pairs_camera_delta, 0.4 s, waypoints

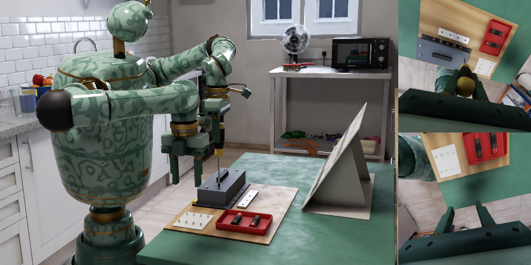R -31 120 1156, 4 97 24, 92 6 -38, 50. L 57 14 1377, 3 98 21, -31 21 -93, 29. Base. Camera 568, -3 -97 -24

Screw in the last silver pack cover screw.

R: position x=+0 y=+0 z=+0 | L: position x=+2 y=+1 z=+2 rotation rx=+0.9 ry=+54.0 rz=+11.7 grip=-29 | base forward=+0 left=+0 turn_left=+0.0
